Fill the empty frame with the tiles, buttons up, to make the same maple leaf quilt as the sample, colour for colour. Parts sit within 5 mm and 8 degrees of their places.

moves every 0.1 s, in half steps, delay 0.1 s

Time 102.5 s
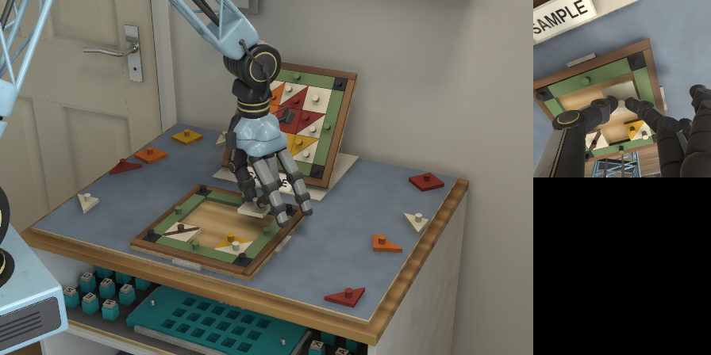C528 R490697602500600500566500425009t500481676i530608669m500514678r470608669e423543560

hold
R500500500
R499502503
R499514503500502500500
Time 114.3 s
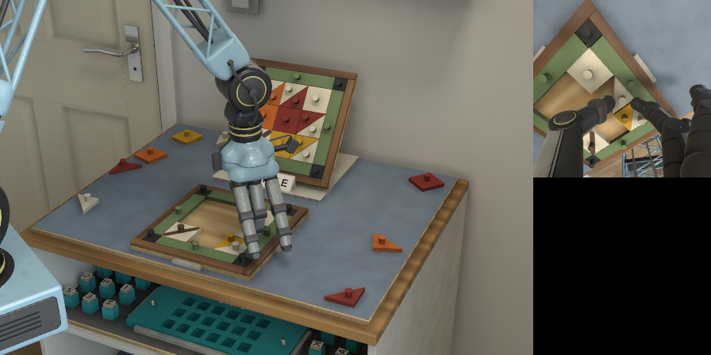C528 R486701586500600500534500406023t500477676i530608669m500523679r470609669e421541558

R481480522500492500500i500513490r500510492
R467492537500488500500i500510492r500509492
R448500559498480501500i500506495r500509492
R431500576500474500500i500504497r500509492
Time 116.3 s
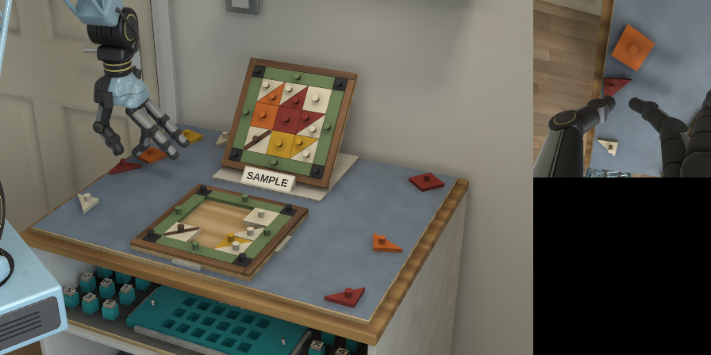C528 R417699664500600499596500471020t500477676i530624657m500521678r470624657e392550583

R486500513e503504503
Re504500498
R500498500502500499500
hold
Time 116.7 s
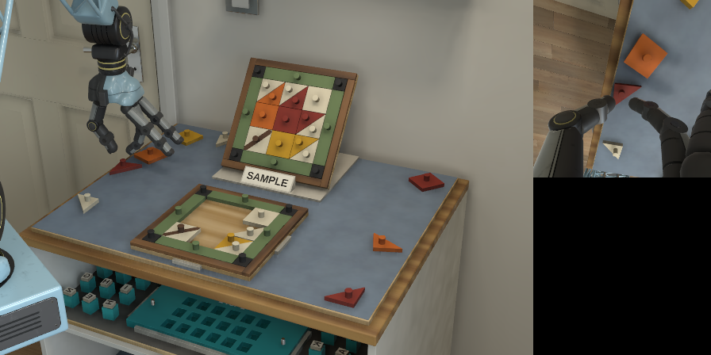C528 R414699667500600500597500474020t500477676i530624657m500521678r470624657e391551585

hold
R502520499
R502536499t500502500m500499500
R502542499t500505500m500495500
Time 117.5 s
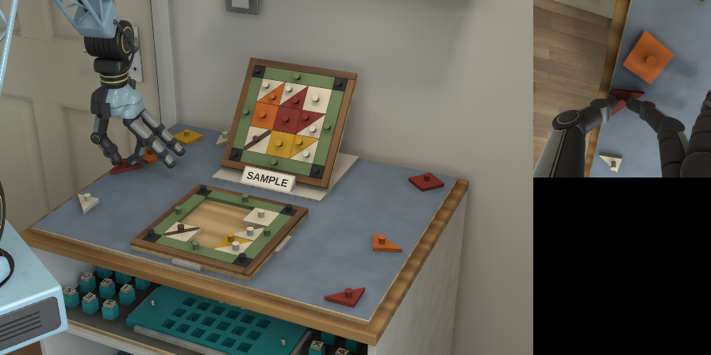C528 R415707667500600500597500474012t500481676i530624657m500516678r470624657e392555589

Rt500502499m500499500
Rt500504498i500498502m500496498r500496504
Ri500495504r500493506
R499492498t500505498i500493506r500493506
R499478498i500494505m500495499r500494505
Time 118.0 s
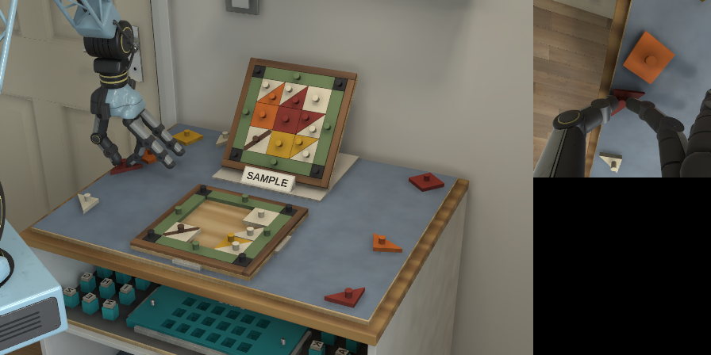C528 R415707667500600500597500474010t500482676i530623659m500515677r470622660e392555589

R503464497i500494505r500495504
R507456492
R521456479
R535458462500502500500t500504499i500499500
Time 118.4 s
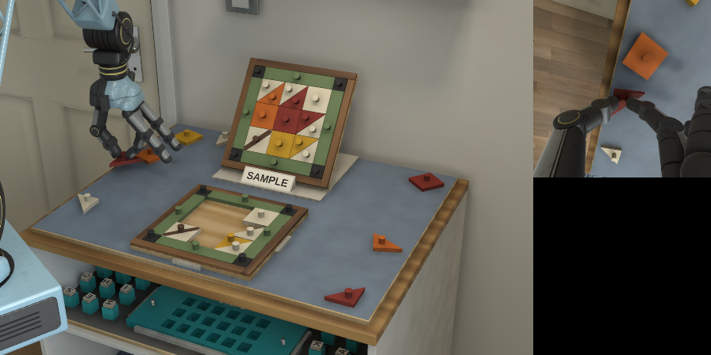C528 R415700666500600500597500474010t500483676i530615665m500516678r470615665e392550583

R558474438498504501500
R574490422498506501500
R586500410500506500500i500496502
R591500405500506500500i500494504
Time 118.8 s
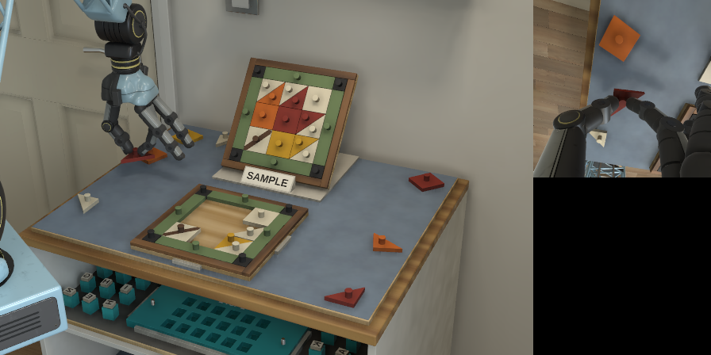C528 R426695655500600500596500472010t500483676i530614665m500516678r470614666e396546577

R592498403
R592500403498506501500
R592500403500506500500
R592500403499506498500
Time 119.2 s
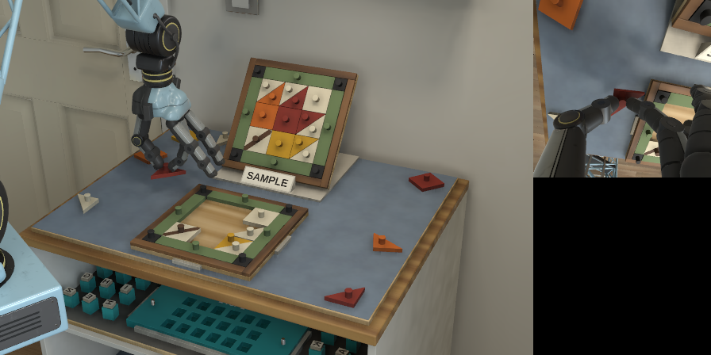C528 R446695633499600500595501468010t500483676i530608669m500516678r470614666e406540565

R592502403499506498500
R592502403497506499500
R594504402498506501500
R590506404498506501500
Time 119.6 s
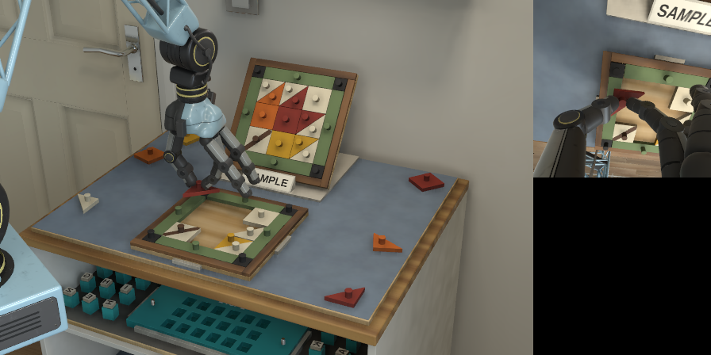C528 R465696613500600500593500464010t500483676i530608669m500516678r470614666e415538557

R580506415499506498500
R567504430
R547504450499502498500
R531504466
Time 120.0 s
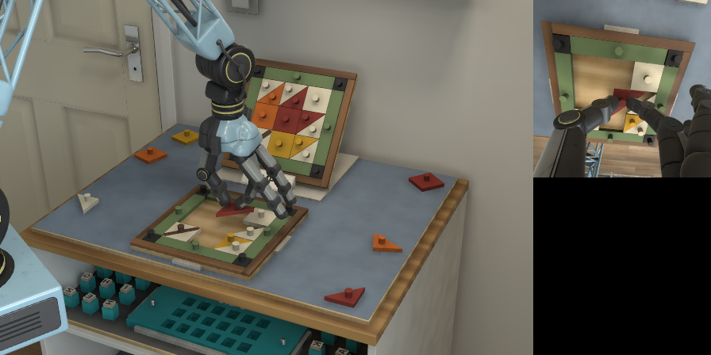C528 R481697597500600500592500461010t500483676i530608669m500516678r470614666e422538552

R513502485
hold
R500500500
hold
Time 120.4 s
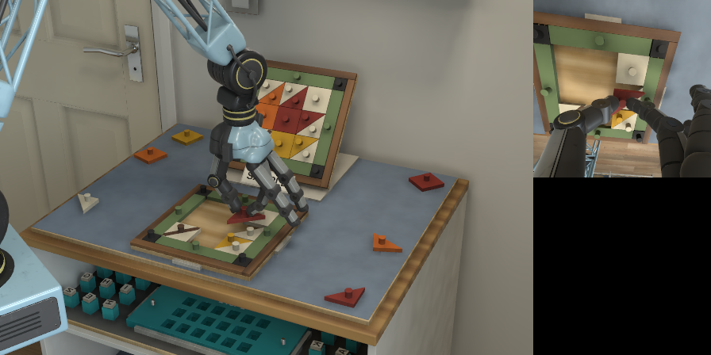C528 R483697594500600500592500461010t500483676i530608669m500516678r470614666e423538552

R500502500
R498514501
R496526502500498500500
R496530502
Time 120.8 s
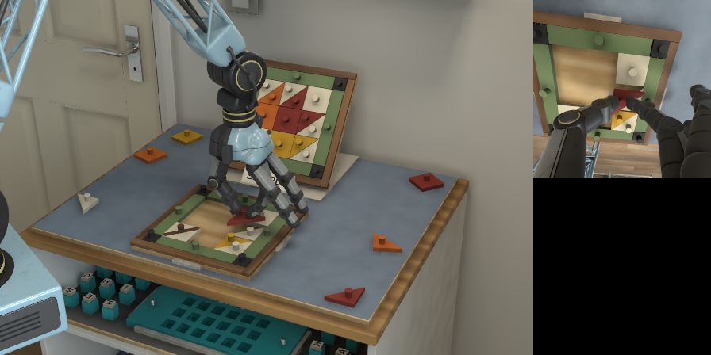C528 R483699594500600500592500461010t500483676i530608669m500516678r470614666e423539552

R500524500
R504514498
R507508497
R505506497
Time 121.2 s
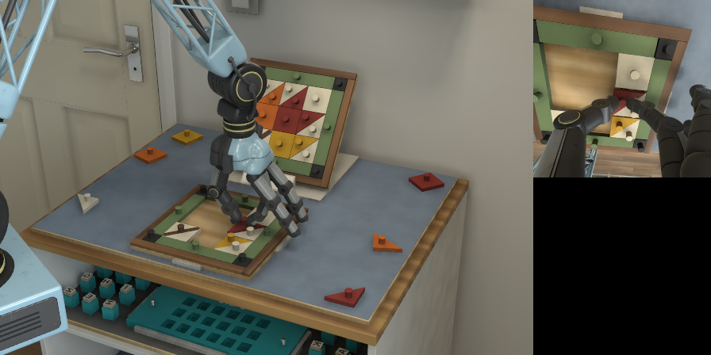C528 R484704594500600500592500462010t500483676i530608669m500516678r470614666e426541555

R502506499
hold
hold
hold
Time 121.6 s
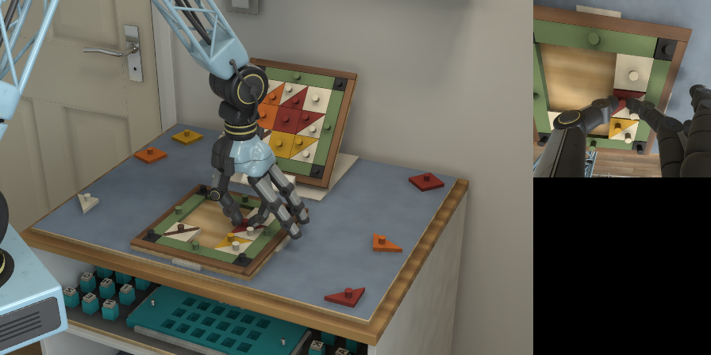C528 R484704594500600500592500462010t500483676i530608669m500516678r470614666e427542555

Rt500502500m500497499
R500502500t500499500m500499500
Rm500501500
hold
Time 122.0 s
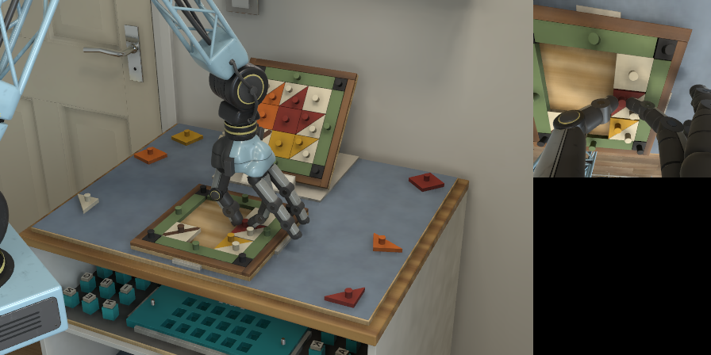C528 R484704594500600500592500462012t500481676i530608669m500516678r470614666e427542555

Rt500499500m500502500
Rm500502500
Rt500496499m500505500
Rm500506500
Rt500497500
Rt500499500m500505501
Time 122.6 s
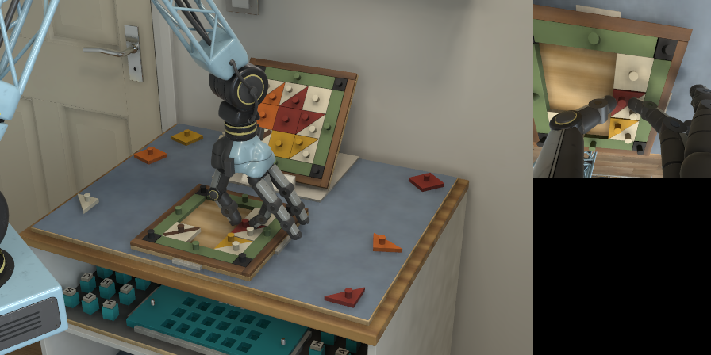C528 R484705594500600500592500462018t500478676i530608669m500520677r470614666e427542555

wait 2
Rm500502501
hold
R500494500
R500482500m500501501
R500470500i500505497m500499500r500503498
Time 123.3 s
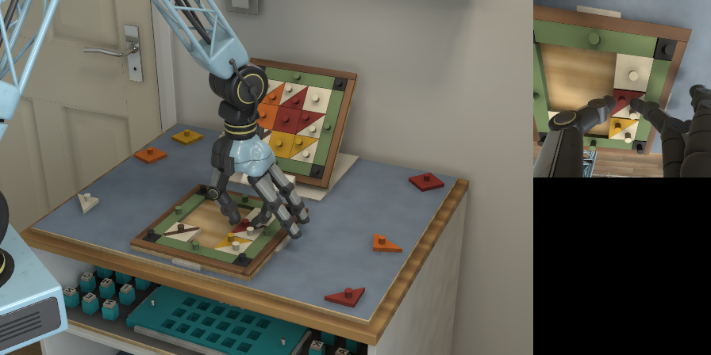C528 R484703594500600500592500462022t500477676i530608669m500523678r470614666e426541555

R497466503i500510493m500498500r500506495
R488472512500504500500i500513491m500497500r500508493
R476486529500508500500i500511491r500507494
R459496550500512500500i500507494r500505495
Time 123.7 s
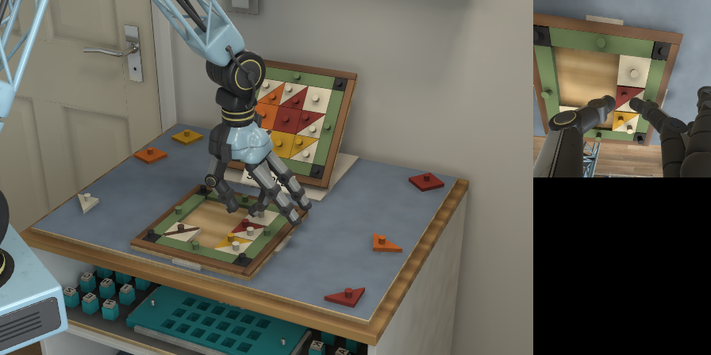C528 R481698596500600500591500459020t500477676i530620661m500521678r470621660e422539553

R440500571500516500500i500504496r500503497
R426500589501520502500r500502498
R422500599501522502500
R425500605500522500500i500501499
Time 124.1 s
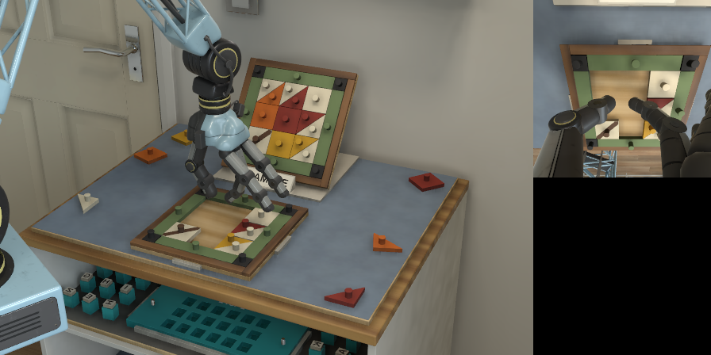C528 R470698610500600500586500449019t500477676i530624658m500520678r470624657e416539559

R426500607500522500500
R429500610501524502500
R437500612501524502500
R443500614502522499500
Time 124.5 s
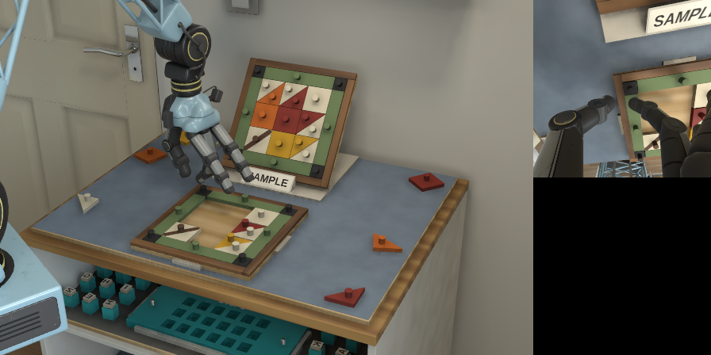C528 R454698635500600499575500433019t500477676i530624657m500520678r470625657e404545573

R446500617502522499500
R451500619503522501500
R462500623501524502500
R472502625501524502500
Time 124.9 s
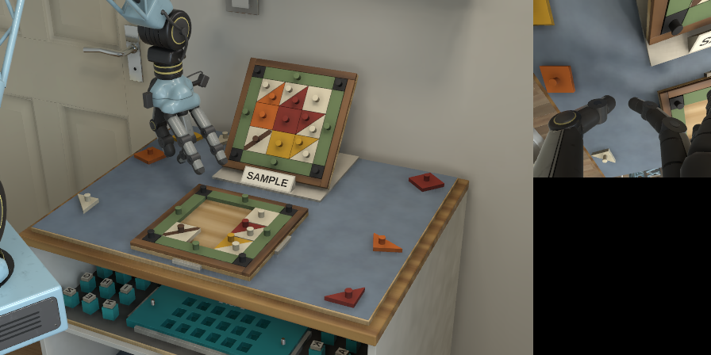C528 R444698660500600499563499422019t500477676i530624657m500520678r470625657e397553586

R482504627502522499500
R496504625502522499500
R507502625503522501500
R519504617503522501500
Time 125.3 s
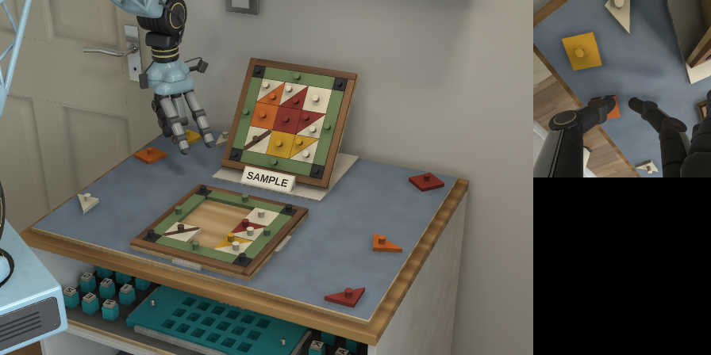C528 R442698686500600499549499413019t500477676i530624657m500520678r470625657e395568600

R526506600502520499500
R527504573502514499500
R524502548504510500500
R516500526
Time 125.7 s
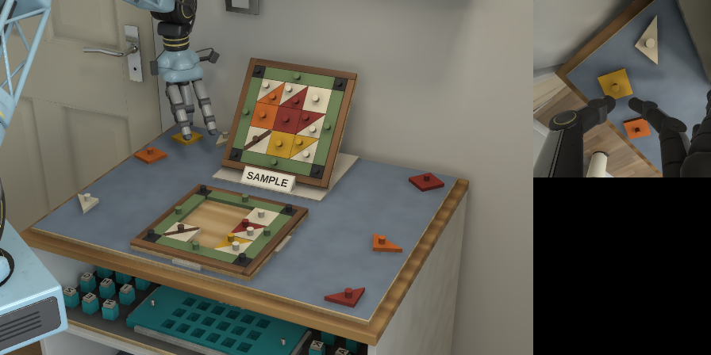C528 R446699702500600499540499408019t500477676i530624657m500520678r470625657e397580609

R507500510
R501500502
R502500499500500500500
hold
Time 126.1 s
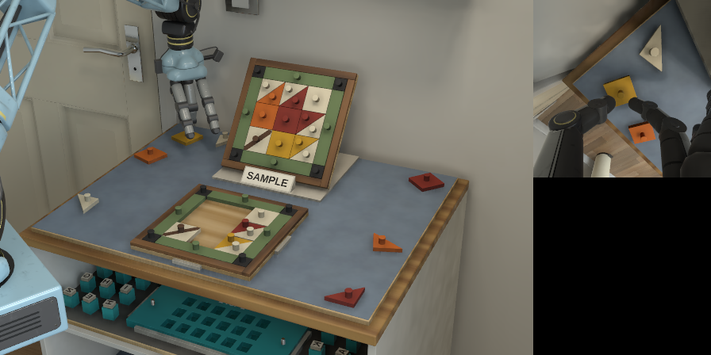C528 R447699704500600500538500408019t500477676i530624657m500520678r470625657e399583610

hold
R499518498
R500534500
R500540500
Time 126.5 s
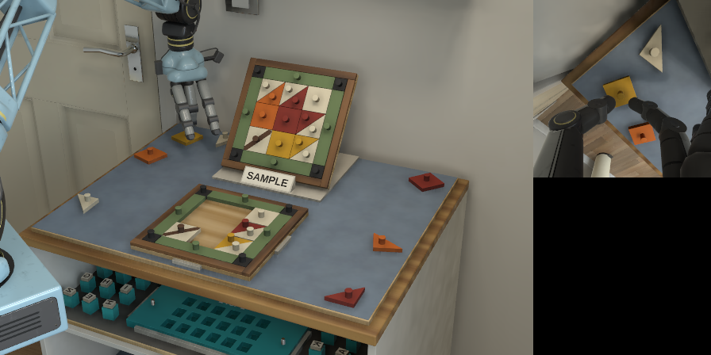C528 R447701704500600500538500408019t500477676i530624657m500520678r470625657e399583610

R500530500t500502500m500497500
R501518497t500505500m500494500
R502510499t500505500
Rt500501500m500494500
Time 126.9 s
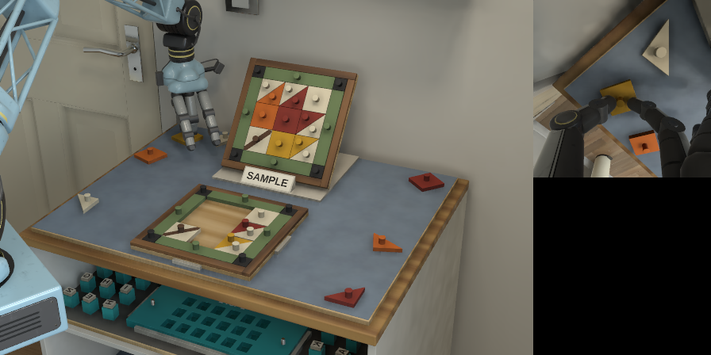C528 R448707704500600500538500408015t500479676i530624657m500517678r470625657e400586612

Rt500499500m500494500
Rm500498500
R500502500t500504499i500498502m500496498r500498502
R500492500t500506498i500496504m500496498r500494505
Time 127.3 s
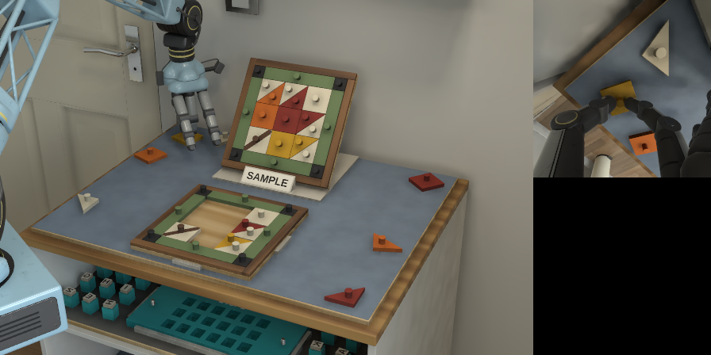C528 R448707704500600500538500408011t500479676i530624657m500514678r470624657e400586612

R499480498i500494505r500493506
R498464496i500492506r500492506
R498456490i500492506m500495498r500492506
R495464474500498500500t500504499i500493505r500492506
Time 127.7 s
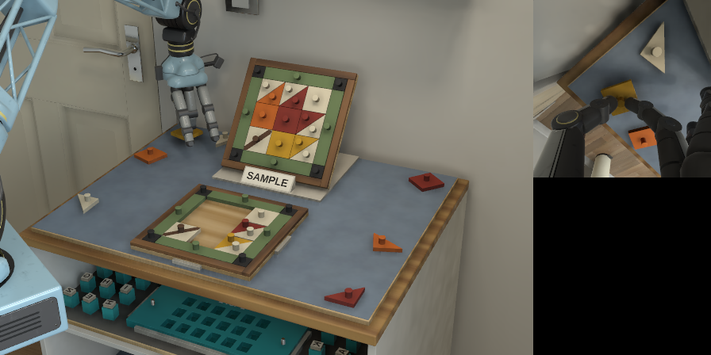C528 R447701704500600500538500408010t500481676i530616663m500514678r470616664e399583610

R495476452500496500500i500494504r500494504
R497490422500494500500i500494504r500495504
R503494397500492500500
R511488380497492499500
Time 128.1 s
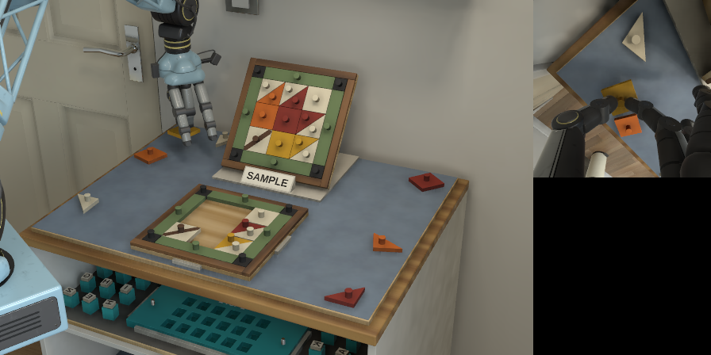C528 R447698689500600501542501409009t500481676i530609668m500514678r470610669e397570602

R516478376497492499500
R517484373498492501500
R518492373498490501500r500501499
R523498373498490501500
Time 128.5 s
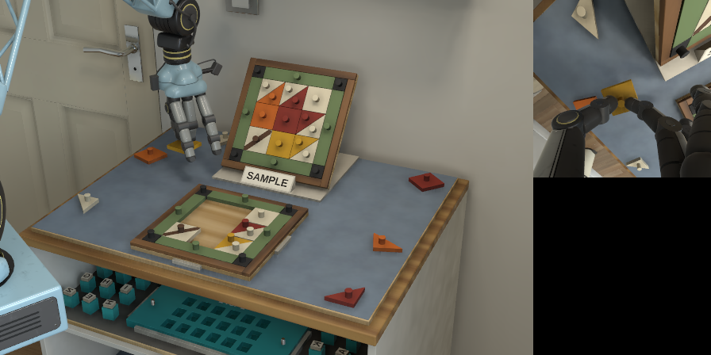C528 R450695663500600501548501412009t500481676i530608669m500514678r470609669e398555587

R524500375497490499500
R524500375497492499500r500499500
R524500375498492501500
R526500376498492501500
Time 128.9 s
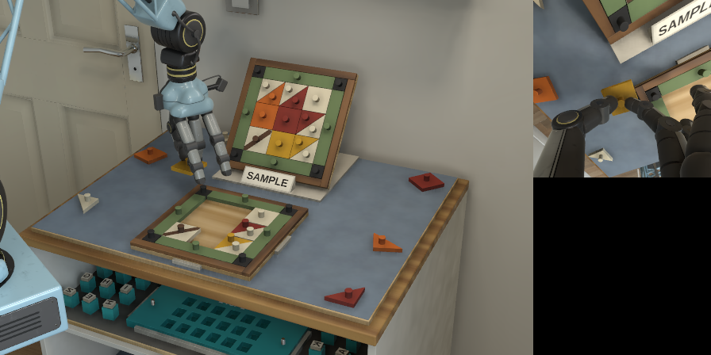C528 R455695638500600501553500415009t500481676i530608669m500514678r470608669e401545574

R526500376498490501500
R526502376497490499500
R526504374497492499500
R528504375498492501500
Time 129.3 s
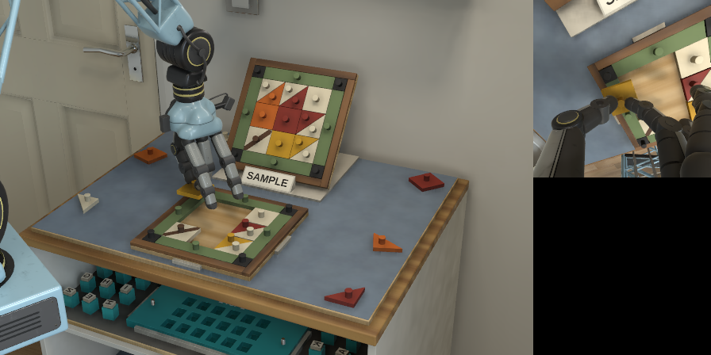C528 R459696615500600500558500419009t500481676i530608669m500514678r470608669e404539564

R527504377498492501500
R525506392497492499500
R518506410497494499500
R515504436500496500500
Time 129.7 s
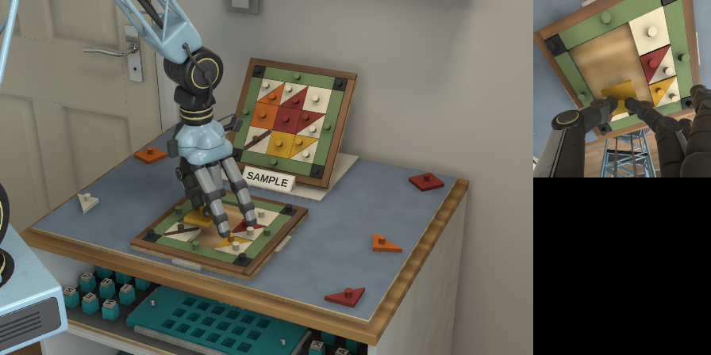C528 R465697590500600500563500423009t500481676i530608669m500514678r470608669e409534551

R511502457500498500500
R506500480
R500500496
hold
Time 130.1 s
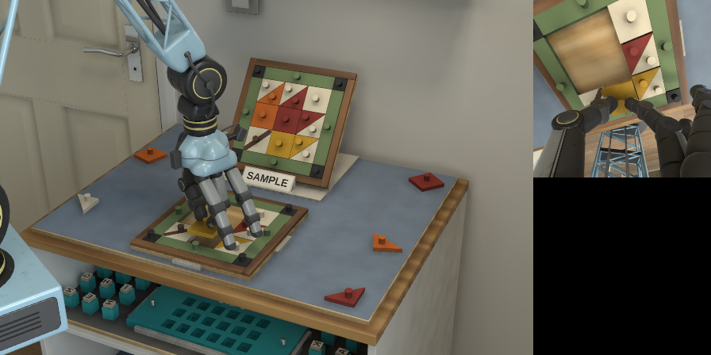C528 R466697584500600500564500423009t500481676i530608669m500514678r470608669e410533548

hold
R500514500
R498528501
R498534501
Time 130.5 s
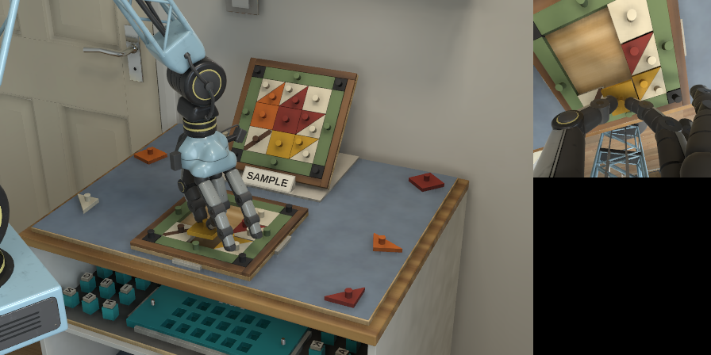C528 R466700584500600500564500423009t500481676i530608669m500514678r470608669e412534550

R500526500
R498514496
R497508493
R497504495
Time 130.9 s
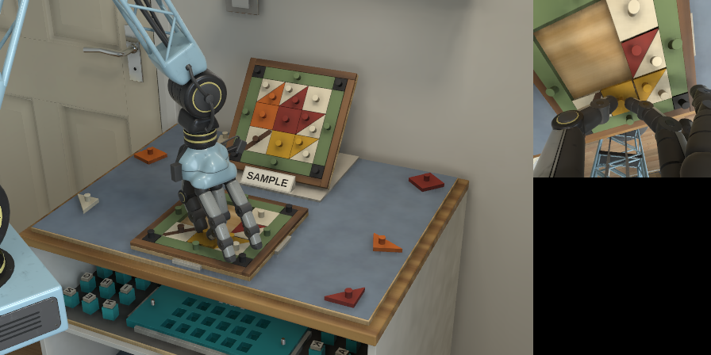C528 R466704583500600500564500423009t500481676i530608669m500514678r470608669e414536552

R499506498
hold
R499502498
hold
hold
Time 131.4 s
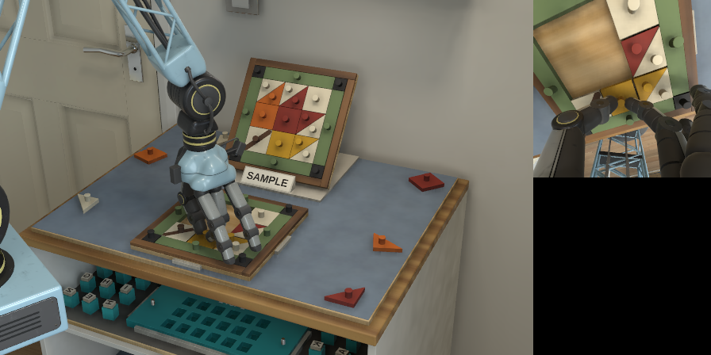C528 R466704583500600500564500423009t500481676i530608669m500514678r470608669e414536552

R500500500
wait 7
Rt500502499m500496498
Rt500501500m500499500
R502502499t500499500m500501500
hold
Rt500499500m500501500
Rt500498500m500502500
Rt500496500m500504500
Rt500495500m500505500
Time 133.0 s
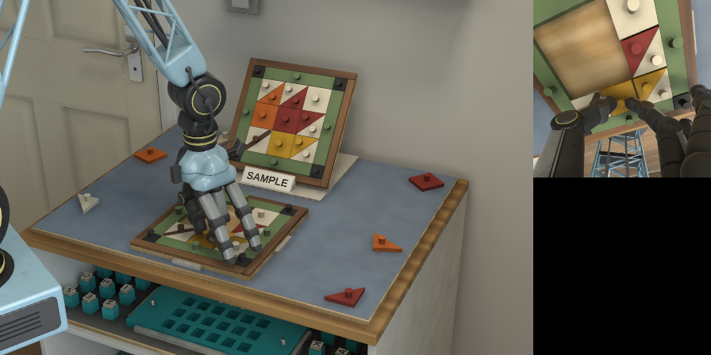C528 R466704583500600500564500423012t500480676i530608669m500515678r470608669e414536552

Rt500495500m500505500
Rt500495500m500504500
hold
hold
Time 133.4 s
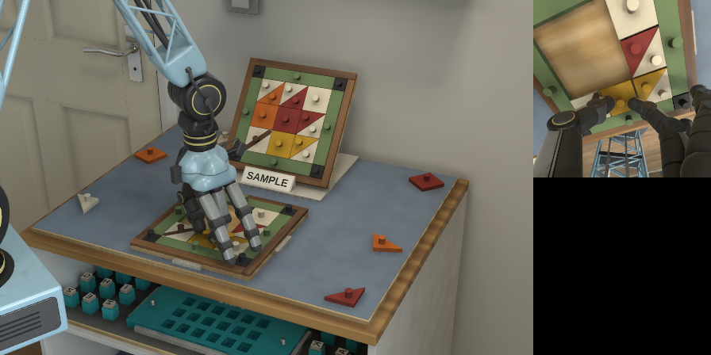C528 R466704583500600500564500423022t500475675i530608669m500520678r470608669e414536552

Ri500516488r500517488
Rt500502500i500514490m500496499r500514490
R500498500t500503500i500506496m500495499r500506496
R500486500i500494504r500495504
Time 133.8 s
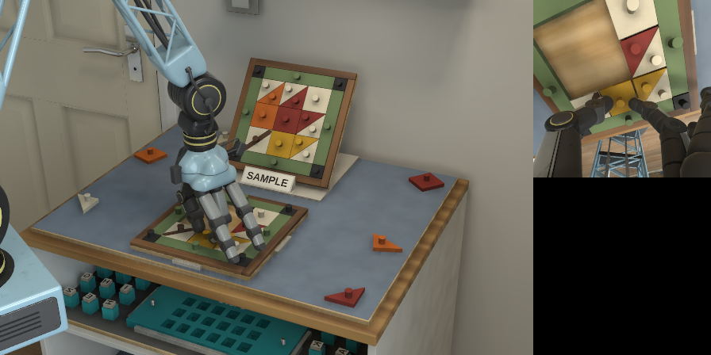C528 R466704583500600500564500423019t500475675i530621660m500518677r470620661e414536552

R498474501m500497499r500492506
R496466502500498500500t500501501i500507494m500504501r500506494
R491470504500494500500i500509493
R478482514500482500500i500510493r500510492
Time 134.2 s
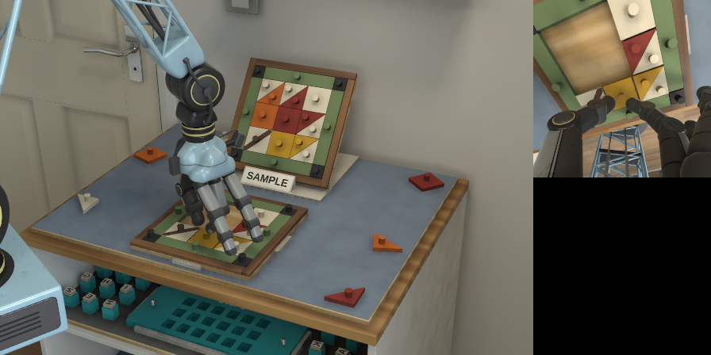C528 R465698584500600500565500424018t500477676i530621660m500518677r470620660e410533548

R458494528498468501500r500504497
R437500544498452501500r500502499
R420500556500438500500
R406498563500428500500
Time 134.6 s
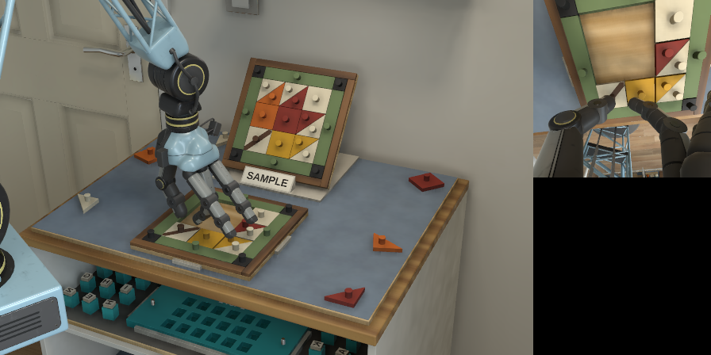C528 R456698590500600500582500443020t500477676i530625657m500520678r470625656e407532548

R400500566500424500500
R399500568500424500500
R401500567501424502500
R401500567501424502500
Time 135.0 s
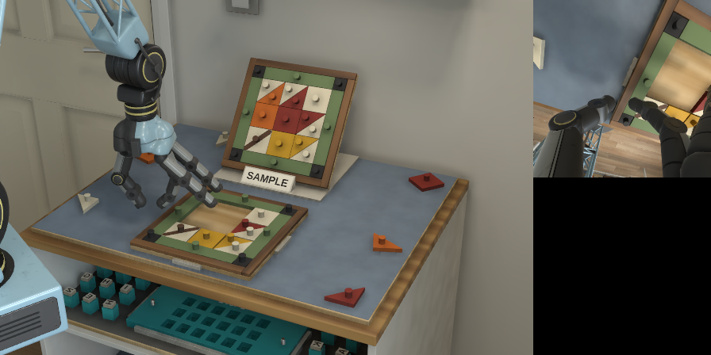C528 R436698604501600500600499494020t500477676i530625657m500520678r470625656e401532550

R401502567501424502500
R401504567500424500500
R404504564500426500500
R415504559501436502500
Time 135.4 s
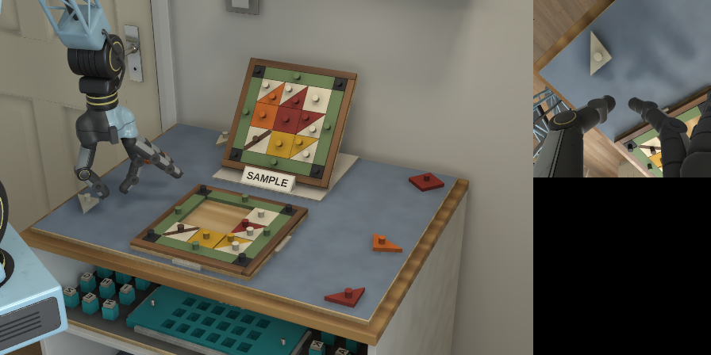C528 R413698619501600499585500553020t500477676i530625657m500520678r470625657e396533556

R430506548501448502500
R451504533501462502500
R470502520501476502500
R486500508501490502500
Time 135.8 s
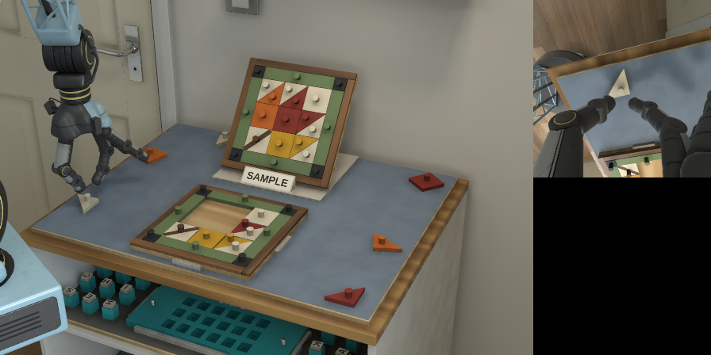C528 R402699627500600499565500576020t500477676i530625657m500520678r470625657e395535560

hold
R500500500
hold
R502504499
R504520498
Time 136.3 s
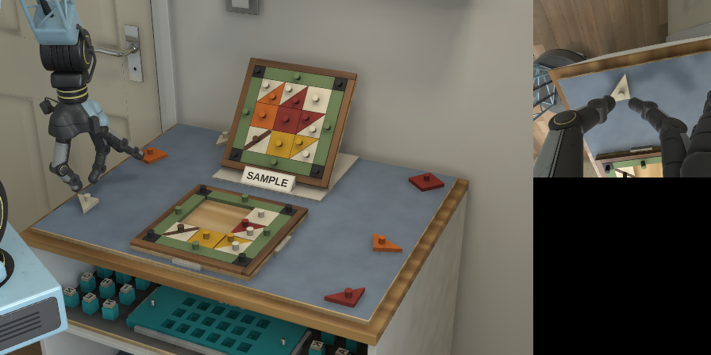C528 R401699627500600500565500576020t500477676i530625657m500520678r470625657e395536560

R504534498t500503500m500498500
R504538498t500506500m500496500
R501530497m500495500
R500518500t500506500m500495500
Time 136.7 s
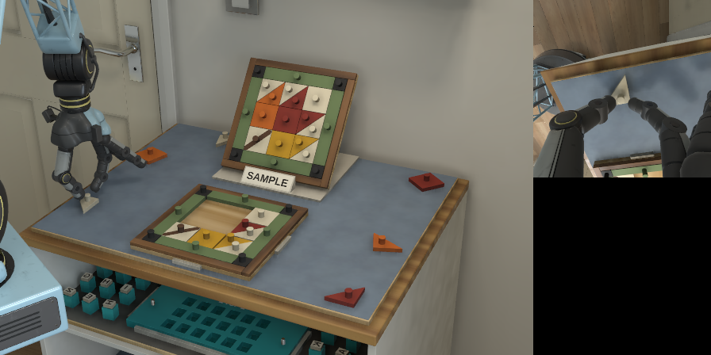C528 R402706627500600499565501576014t500480676i530625657m500518678r470625657e397539566

R500508500t500506500m500495500
Rt500502499i500499501m500497499r500499501
Rt500503499i500495504m500495498r500496504
Ri500493506r500494505
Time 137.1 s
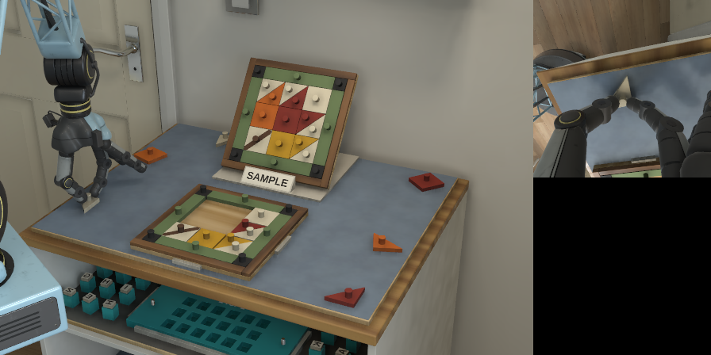C528 R402706627500600499565501576010t500483676i530624658m500516678r470624657e397539566

R500504500t500502499i500493506r500493506
R500492500i500492506m500495498r500494505
R502480499502498499500r500494505
R504464498502496499500
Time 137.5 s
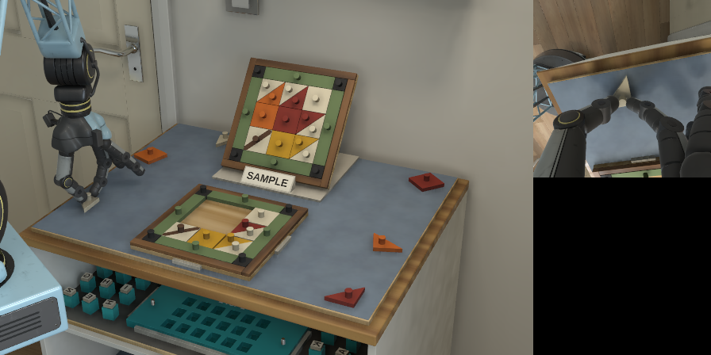C528 R402705627500600500565500576010t500483676i530614665m500516678r470617664e397538565

R510456498500492500500i500496503m500497498r500499501
R527454496500482500500m500497499r500501499
R548460495500468500500
R573476491500452500500
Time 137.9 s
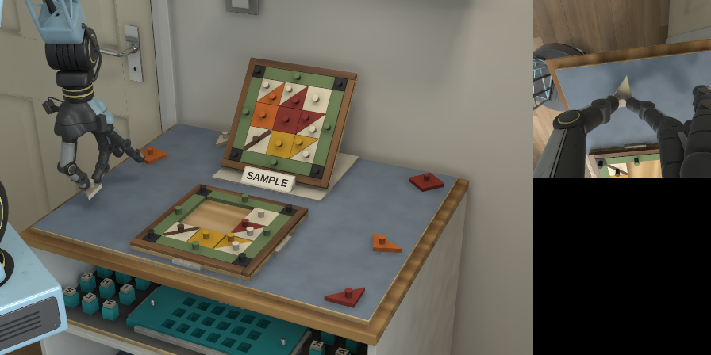C528 R407696626500600500554500584010t500483676i530611668m500516678r470614666e399534557

R592492489499438498500
R599502485499432498500
R601500485499430498500
R602500486499430498500t500503499i500500499m500495498
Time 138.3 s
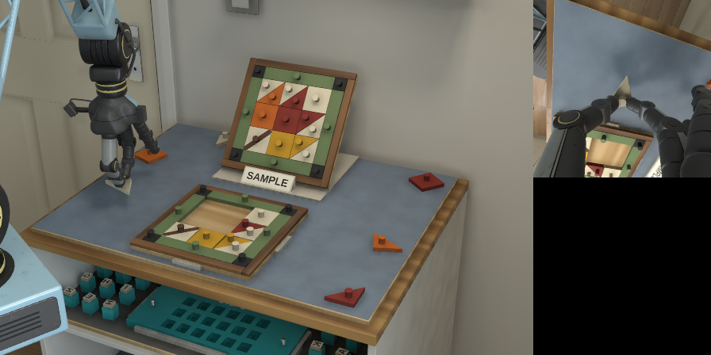C528 R423695624500600500517500599010t500483676i530610668m500516678r470613667e407535554

R604500487499428498500
R605504485499428498500i500499500r500503498
R610504485499426498500i500499501
R605506485499428498500
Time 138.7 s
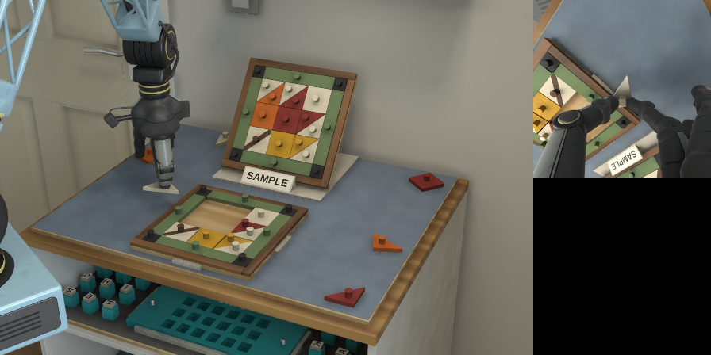C528 R445695621500600500466500594010t500483676i530610668m500516678r470614666e421537550

R593506488499436498500
R572508489499448498500
R549506493500464500500
R531504497500480500500
